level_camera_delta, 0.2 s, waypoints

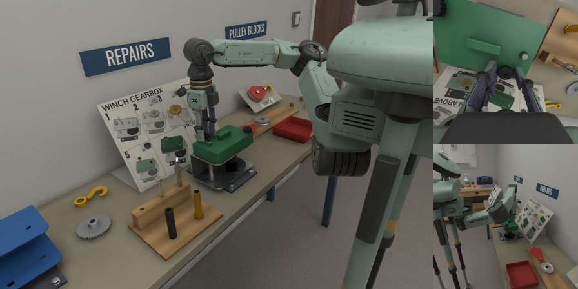R -57 374 785, 0 100 0, -47 0 -88, 36. Base. Camera 536, -3 47 88, 100 5 0

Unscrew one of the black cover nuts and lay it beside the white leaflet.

R500500500500545500487 B500500500
